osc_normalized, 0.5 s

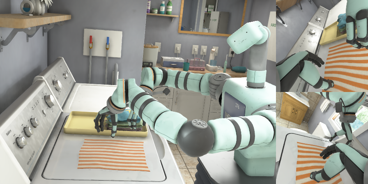R 439 -54 115, -8 8 -99, 69 73 0, 50, tips 13 8 105, 17 71 105, 3 71 105. L 564 27 117, -1 -1 -100, -67 74 -1, 50, tips 13 -8 105, 18 -69 105, 3 -72 105. Base. Camera 578 1001 529, -11 -96 -26, -99 9 8

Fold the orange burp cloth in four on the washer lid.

[-0.022, 0.054, -0.126, -0.012, -0.093, 0.473, -0.24, 0.000, -0.012, 0.000, 0.000, 0.010, 0.000, 0.000, -0.007, 0.000, 0.197, -0.181, -0.137, 0.055, -0.148, -0.439, -0.24, 0.000, 0.002, -0.003, 0.000, -0.011, 0.000, 0.000, 0.007, 0.000, 0.000, 0.000, 0.000]
